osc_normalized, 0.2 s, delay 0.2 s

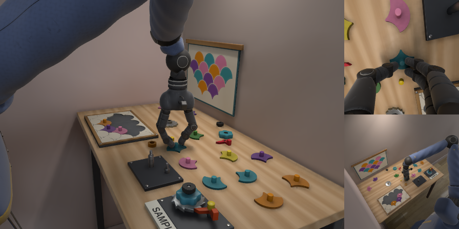R 665 -176 31, 0 1 -100, -93 36 0, 14, tips 0 -19 176, 15 17 178, -15 19 178. Base. Camera 224 -878 395, 49 81 -32, 86 -51 2

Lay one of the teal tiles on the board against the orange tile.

[0.000, 0.000, 0.000, 0.000, 0.000, 0.000, 0.94, 0.000, 0.018, -0.004, 0.000, 0.000, 0.000, 0.000, -0.011, -0.005, 0.000, 0.000, 0.000]
